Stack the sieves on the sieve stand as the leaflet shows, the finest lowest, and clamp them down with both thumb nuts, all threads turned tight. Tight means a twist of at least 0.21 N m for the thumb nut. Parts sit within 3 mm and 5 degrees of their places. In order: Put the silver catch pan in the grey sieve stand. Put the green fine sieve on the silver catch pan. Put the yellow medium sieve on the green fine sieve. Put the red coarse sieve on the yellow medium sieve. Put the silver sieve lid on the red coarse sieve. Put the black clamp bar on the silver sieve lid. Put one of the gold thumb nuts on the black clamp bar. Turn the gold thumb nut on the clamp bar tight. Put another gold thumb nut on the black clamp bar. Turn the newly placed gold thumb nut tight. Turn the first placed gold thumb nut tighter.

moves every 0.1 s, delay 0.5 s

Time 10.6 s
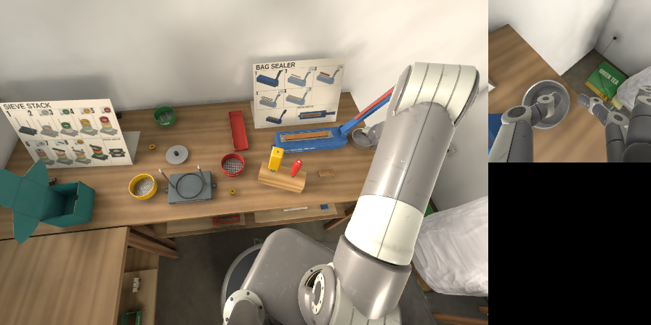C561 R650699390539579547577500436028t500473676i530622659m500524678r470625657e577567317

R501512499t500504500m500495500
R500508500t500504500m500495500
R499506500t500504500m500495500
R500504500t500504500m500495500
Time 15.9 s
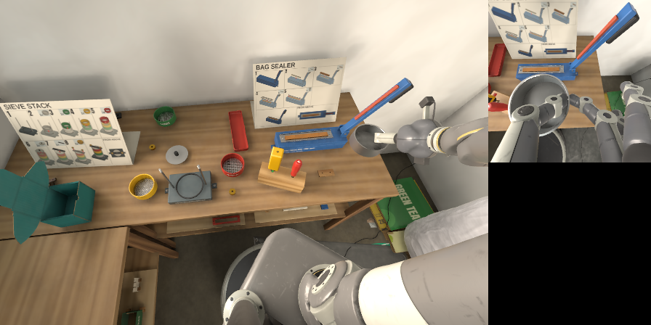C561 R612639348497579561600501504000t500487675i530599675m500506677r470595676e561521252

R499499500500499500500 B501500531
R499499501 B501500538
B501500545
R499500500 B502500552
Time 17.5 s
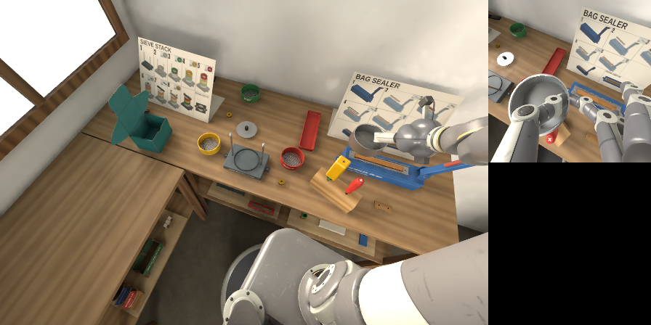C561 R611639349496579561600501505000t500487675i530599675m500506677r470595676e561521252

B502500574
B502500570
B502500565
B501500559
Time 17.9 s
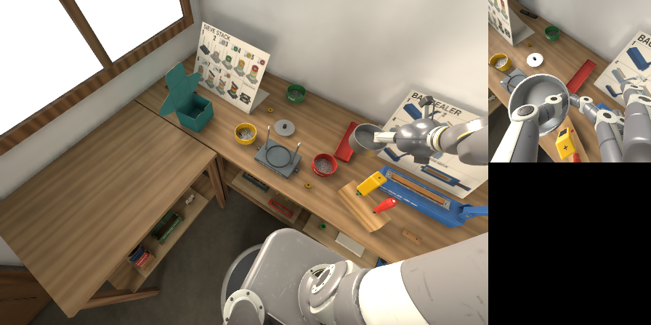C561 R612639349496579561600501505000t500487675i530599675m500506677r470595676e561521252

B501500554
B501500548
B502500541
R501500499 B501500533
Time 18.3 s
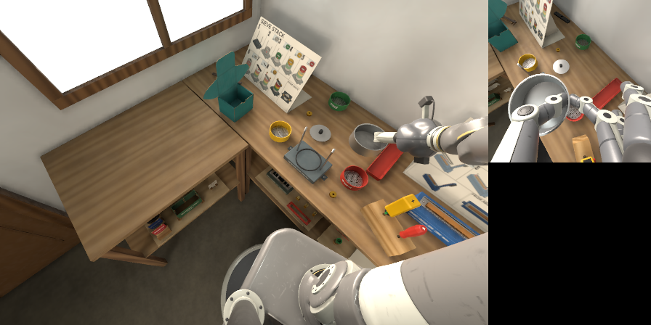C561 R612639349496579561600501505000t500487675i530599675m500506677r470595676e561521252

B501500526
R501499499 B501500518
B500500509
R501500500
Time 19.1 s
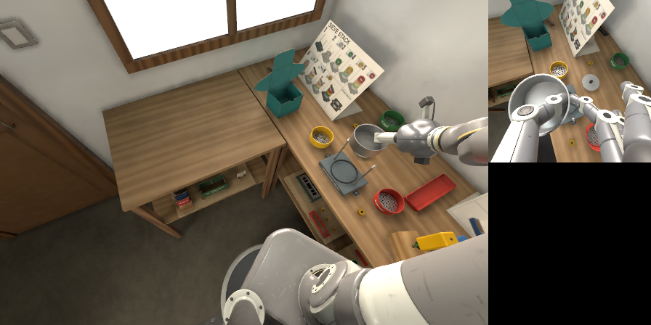C561 R612638349496579561600501505000t500487675i530599675m500506677r470595676e561521252

R496512501500495500500
R492525502500489500500
R489538504500483501500
R486545504500480501500
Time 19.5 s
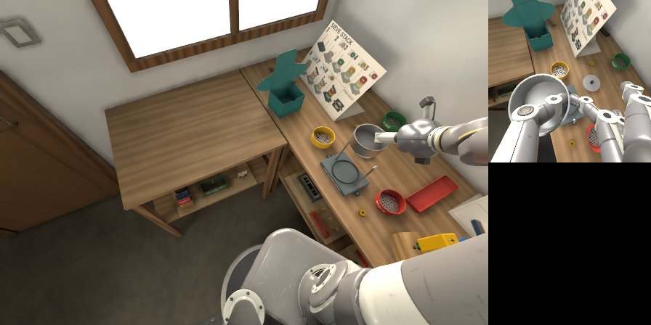C561 R612639349496579561600501505000t500487675i530599675m500506677r470595676e561521252

R484550504500478501500
R484551504500478501500
R483551504500478501500
R484548504500478500500
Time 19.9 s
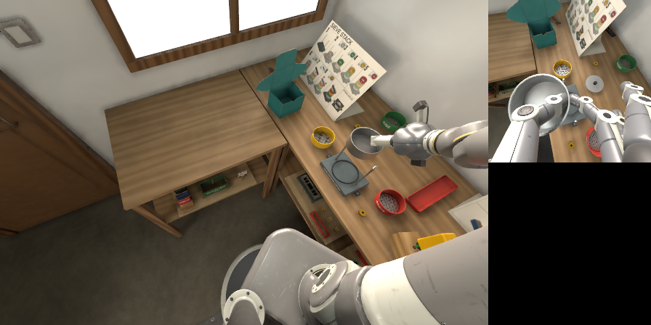C561 R610644349491579561599501513000t500487675i530599675m500506677r470595676e565522256

R486541504500481500500
R488533503500486501500
R492522502500491500500
R496512501500495500500
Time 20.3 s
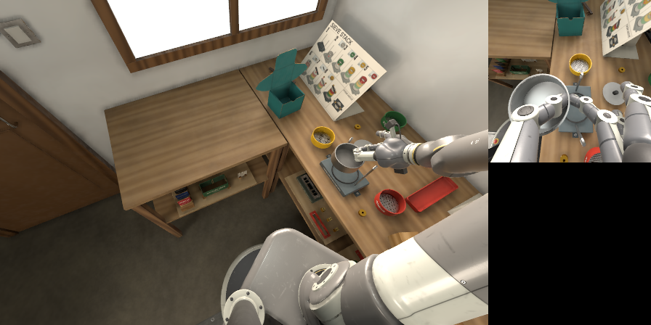C561 R603666351471579554589502545000t500487675i530599675m500506677r470595676e583531271

hold
R501501500500499500500
hold
hold
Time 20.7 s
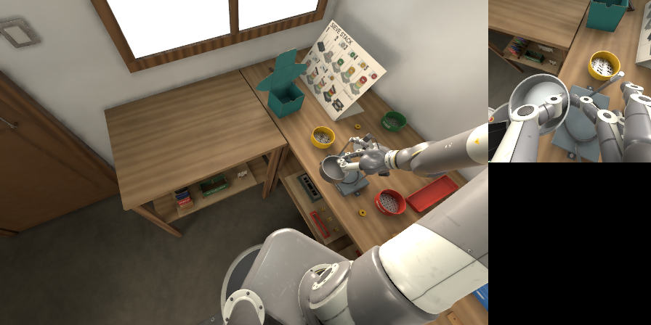C561 R596685352456578543572503569000t500487675i530599675m500506677r470595676e597545283

hold
R511499504
R522498508499500501500
R534498513499499501500
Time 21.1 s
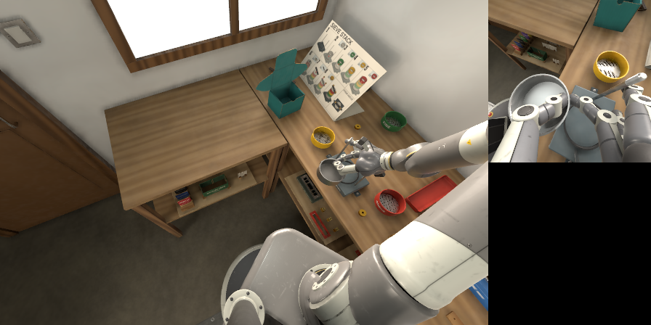C561 R595688353454579542569502572000t500487675i530599675m500506677r470595676e599547285

R546498518498496503500
R555504523
R569513529
R503505500498500503500 B500500500
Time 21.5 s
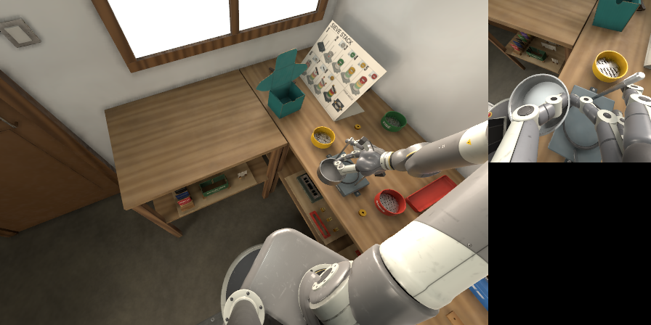C561 R596688354456579543571501571000t500487675i530599675m500506677r470595676e600547286

hold
R492505507
R496501503500494506500
hold
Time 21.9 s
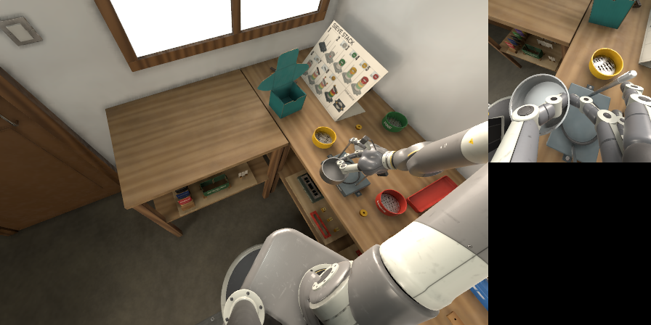C561 R599687354459580543573500569000t500487675i530599675m500506677r470595676e600547285

R501500501
R501500501
R501500500
R502498498
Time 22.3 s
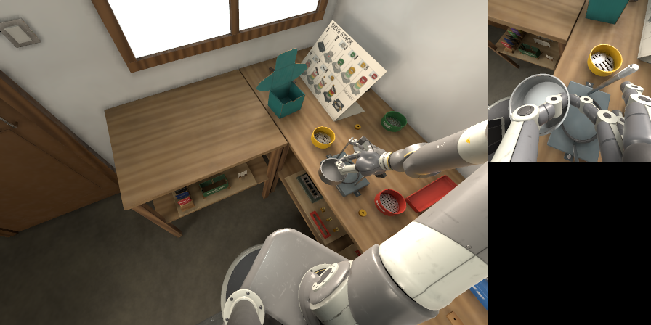C561 R597689354461581543574500567000t500487675i530599675m500506677r470595676e598546285

R501496498
R501488498
R501479499
R502476500
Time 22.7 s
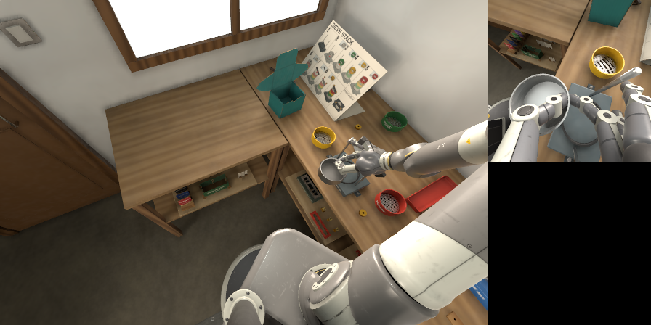C561 R597689354459580543573501568000t500487675i530599675m500506677r470595676e598547285

R503478502
R512483507499497502500
R522488514499496502500
R528494517500495502500
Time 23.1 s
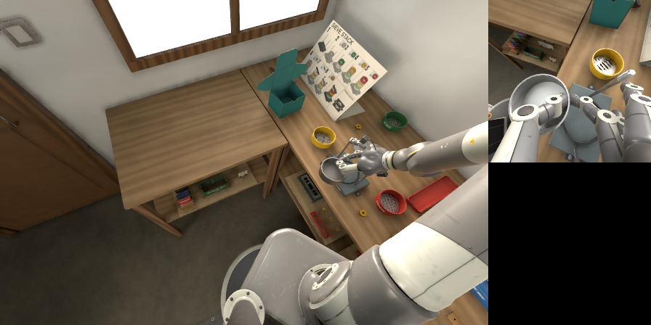C561 R597685353458580543572502569000t500487675i530599675m500506677r470595676e597545284

R529500516500494503500
R527512512500496502500
R522525509500498501500
R517534507500498501500
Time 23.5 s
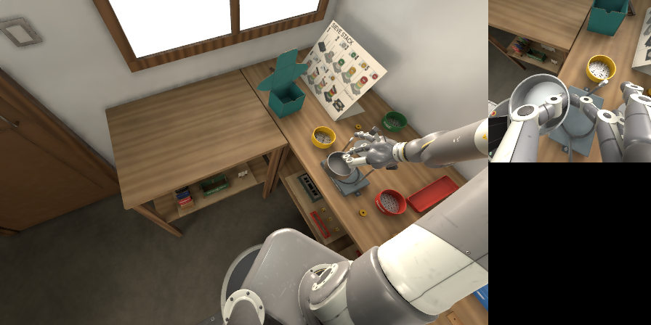C561 R601677355455580541570503571000t500487675i530599675m500506677r470595676e594542282

R513538505
R509532504
R505522502
R503512501
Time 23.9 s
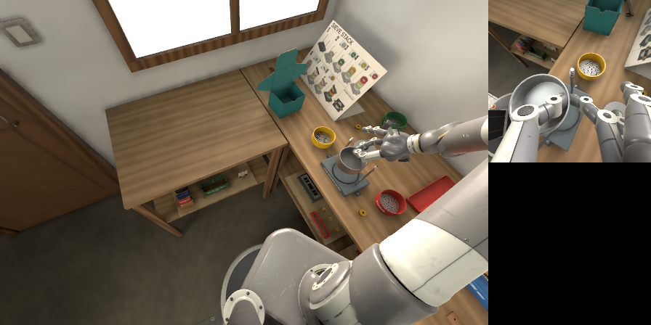C561 R613679361450578537565505576000t500487675i530599675m500506677r470595676e601550287

R502506501
hold
hold
hold
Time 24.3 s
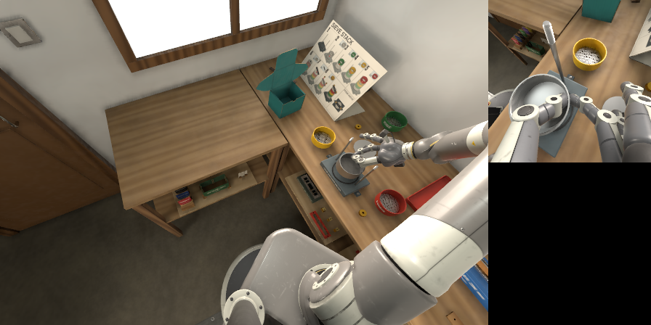C561 R617693363448578536563506577000t500487675i530599675m500506677r470595676e609563293

hold
hold
R501503498500501499500
R502507496500502498500
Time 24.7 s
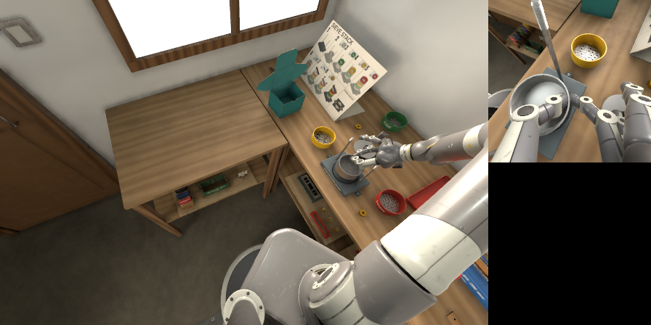C561 R619697364449578536564506577000t500487675i530599675m500506677r470595676e611566294

R502508497
R501507499
R500507500
R500506500
R500504500
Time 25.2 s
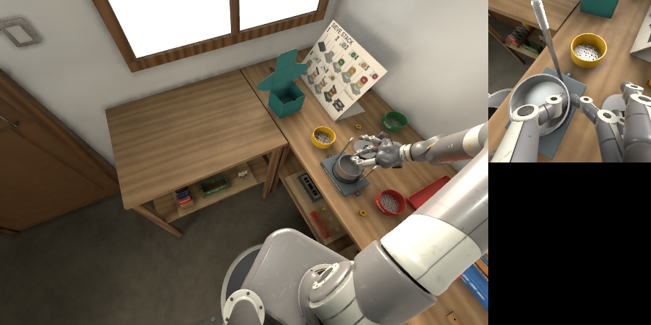C561 R619697364450578537564505576000t500487675i530599675m500506677r470595676e611566293

R500503500
R500503500
hold
R500501499
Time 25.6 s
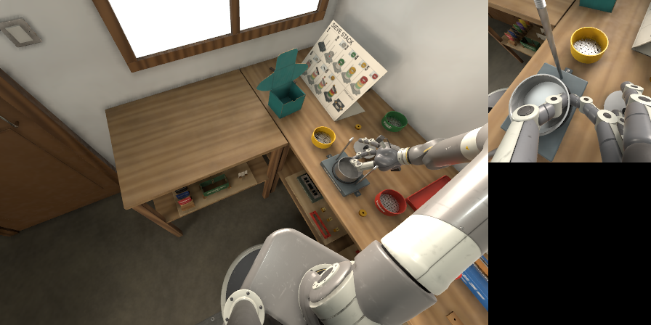C561 R619701363451579537565504576000t500487675i530599675m500506677r470595676e612568294

hold
hold
Rt500512495m500481491
Rt500499500m500499500
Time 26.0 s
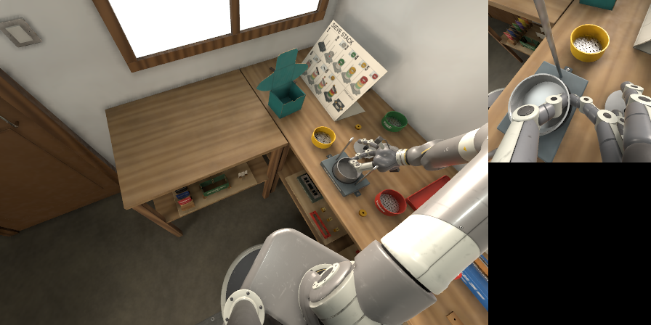C561 R619703363451579538565504576000t500487675i530599675m500506677r470595676e613569294

R500500499t500498500m500501500
R499499499t500498500m500502500
R499497500t500497499m500503499
R500494500t500492500i500507496m500510500r500508496
R500487500500501499500t500487500i500514491m500516500r500517491
R501482501499503499500t500490501i500515491m500513501r500517490
R505484504497508497500t500495501i500514490r500516489
R512491508496513495500t500498501i500512490r500514490
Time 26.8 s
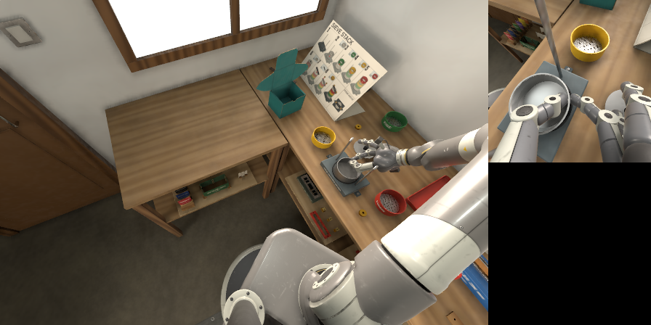C561 R619703363451579538565504576000t500485675i530599675m500509678r470595676e613569294

R518496513495515494500i500509492
R523497516494516494500i500506495r500506495
R527498519494517494500r500502498
R529498521494517495500i500502499r500502498
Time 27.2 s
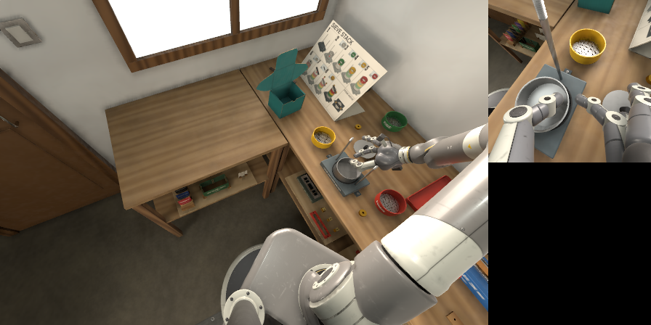C561 R619698363453580538567504574024t500475675i530611668m500522678r470609669e611564293

R530499521494517496500r500504496e482508522
R530499521494517496500
R529499521495517497500
R529500521495518497500r500503497
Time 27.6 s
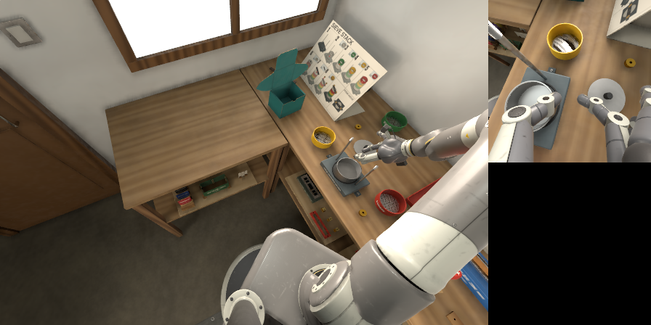C561 R627695368468586540582503557028t500473676i530623658m500524678r470623658e604560296

R528501520496519498500
R526500520498519499500r500503497
R525500518500518499500
R524501517501518498500
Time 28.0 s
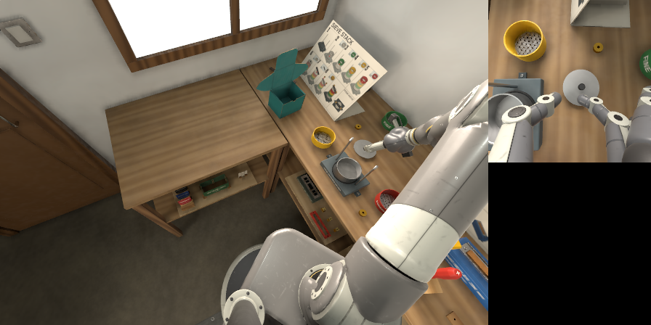C561 R641694377484591538594503533028t500473676i530624658m500525678r470622659e597564305

R522501515502519498500r500503497
R520501515504519498500
R519501513505518498500
R518501512506517497500r500503497
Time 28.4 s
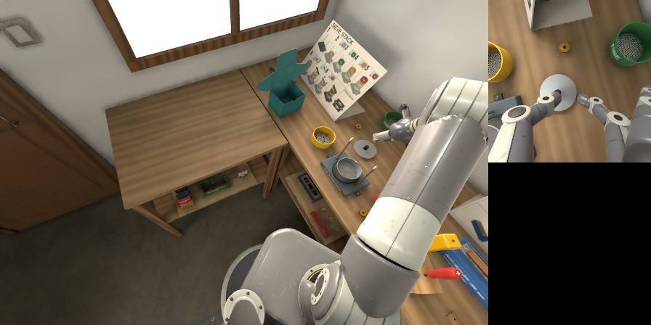C561 R654694386495593536600503505028t500473676i530624658m500525678r470621660e593572313

R516502513507517497500
R517502512507517496500r500503497
R518502512508517495500r500503497
R518503513508516494500r500503497
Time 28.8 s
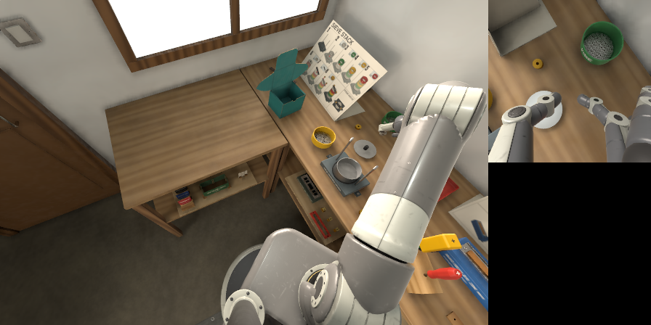C561 R663695392506593537598502480028t500473676i530623658m500525678r470620661e591578318

R521503514508516493500r500503497
R524504516508516493500
R526505517508515492500
R527505518508514492500
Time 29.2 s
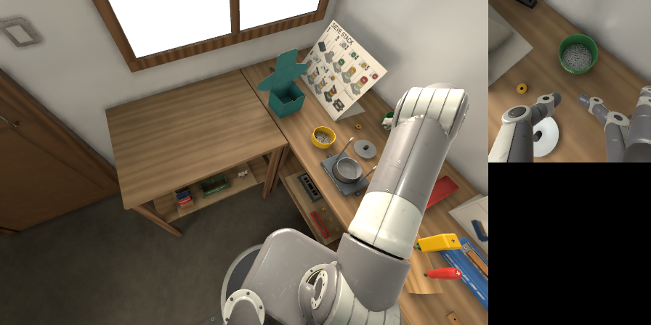C561 R672695399521588542588502452028t500473676i530623658m500525678r470618662e589582320

R523504516506511493500r500506495
R518503513504508494500
R511502508503505496500
R505501503r500505496
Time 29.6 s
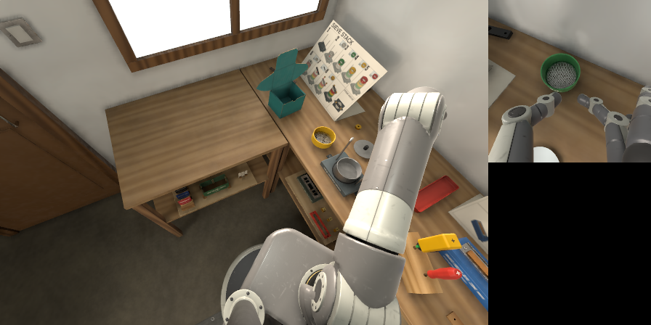C561 R682696406539580545574502432028t500473676i530623658m500525678r470616665e586590325

R503500501501501498500r500505496
R503500501r500505496
Rr500504496
hold
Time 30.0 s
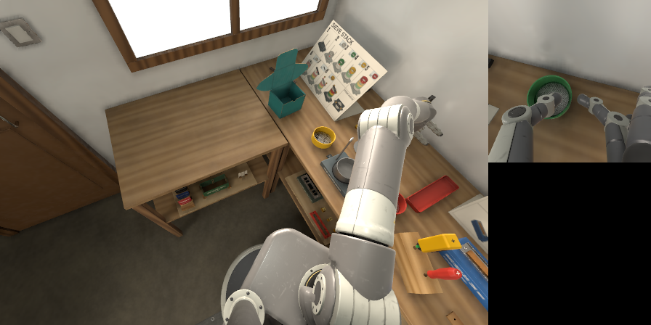C561 R692698412554572543561502421028t500473676i530623658m500525678r470617663e583605329

hold
R502508501499501500500t500505500m500495500
R504517501499502500500
R504520501499502499500t500505500m500495500
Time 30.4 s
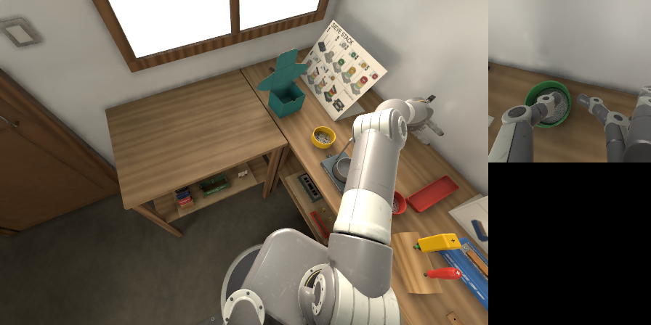C561 R694698414557570543559502419028t500473676i530623658m500525678r470622660e583608330

R503516501499501499500t500505500m500495500
R501513501t500505500m500495500
R501510500t500505500m500495500
R501506500t500505500m500495500
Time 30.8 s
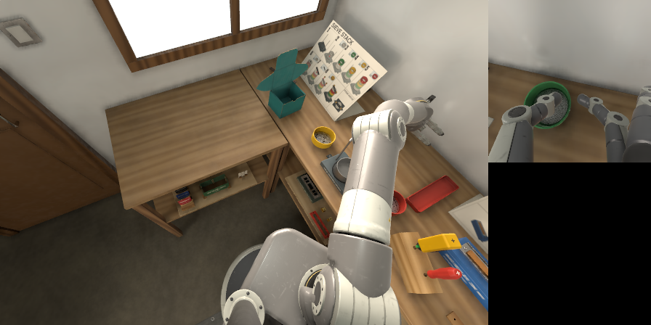C561 R695699414557570542559501419027t500474676i530623658m500524678r470624657e583611330

R501503500t500505500m500495500
Rt500505500m500495500
Rt500505500m500495500
R500500499t500505500m500495500
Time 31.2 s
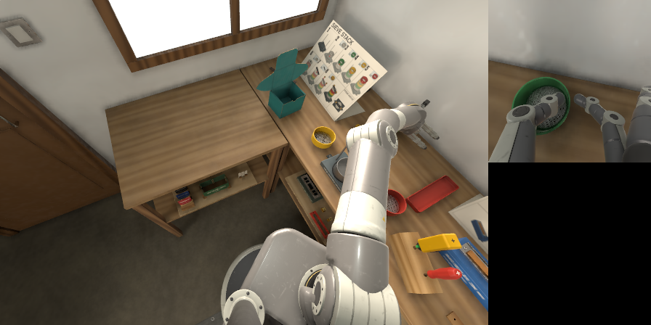C561 R696707414558571540557500418014t500480676i530623658m500517678r470624657e584620329

Rt500504498i500501499m500493497r500500501
Rt500513493i500498502m500479488r500495505
Rt500522488i500494505m500466479r500493506
R500499500t500524487i500491507m500464477r500491508
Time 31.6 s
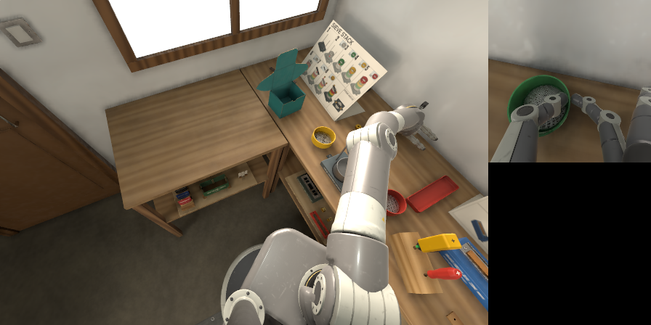C561 R696709414558571540557500418003t500485676i530623658m500511678r470624657e585622329

R500497500t500524487i500491507m500464477r500492506
R500493500i500494504r500492506
R499490500i500498502r500492506
R499487500r500492505
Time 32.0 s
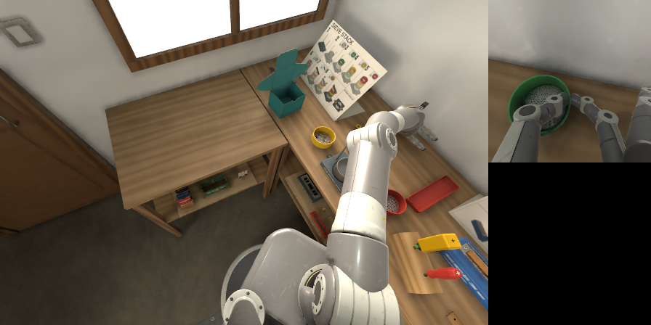C561 R696709414558571541557500418000t500488676i530623659m500508678r470624658e585621329

R500485500
R500484500i500499500r500498501
R500486500i500497502r500496502
R500489500i500495503r500495503
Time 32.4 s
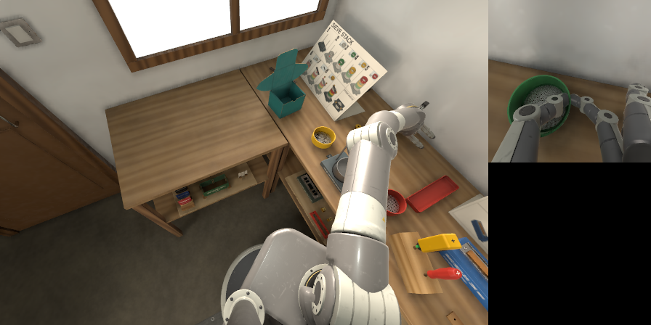C561 R696707414558570541557500418000t500489675i530609670m500508677r470613666e584620329

R500494500
Rr500496502
hold
R500499500i500498501
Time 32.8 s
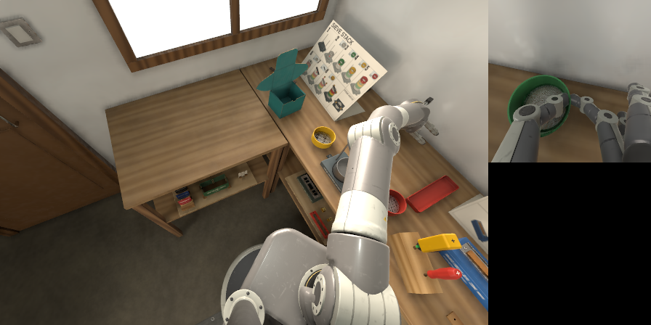C561 R696701414558570541557500418000t500489675i530608670m500508677r470606671e583615330

Rr500498501
R499498499
R493494493501501500500i500498501
R485489485503502501500e482467503
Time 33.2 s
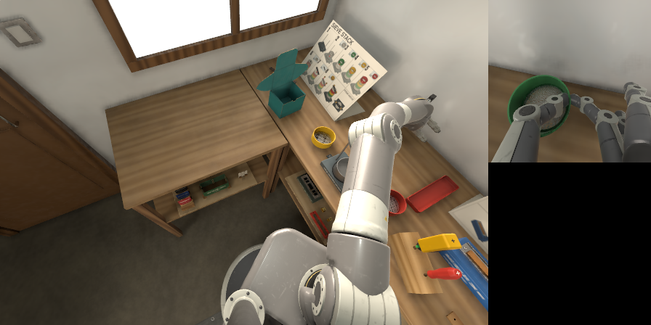C561 R696698414558571540557500418000t500489675i530604673m500508677r470600675e583613330

R476483476502504501500e477454502
R471481469500505500500i500498501r500499500e474446497
R468479465500505500500e477442491
R467479463500505501500e483443485
R468479462499505501500i500499500r500498501
